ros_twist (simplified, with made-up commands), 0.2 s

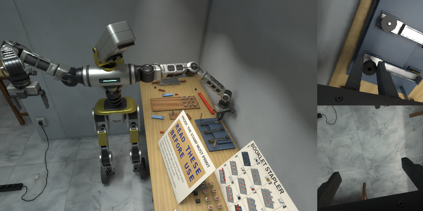R 317 -340 421, 0 0 -100, 0 100 0, 110. L 145 734 71, 0 0 -100, 20 -98 0, 24. Base. Camera 1096 109 1009, -77 14 -63, 15 99 4

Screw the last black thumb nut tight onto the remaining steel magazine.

right_twist: {linear: {x: 0.000, y: 0.000, z: 0.000}, angular: {x: 0.00, y: 0.00, z: 0.00}}
right_gripper: {position: 0.110}
left_twist: {linear: {x: -0.001, y: 0.000, z: -0.022}, angular: {x: 0.00, y: 0.00, z: 0.00}}
left_gripper: {position: 0.018}
cmd_vel: {linear: {x: 0.000, y: 0.000}, angular: {z: 0.00}}
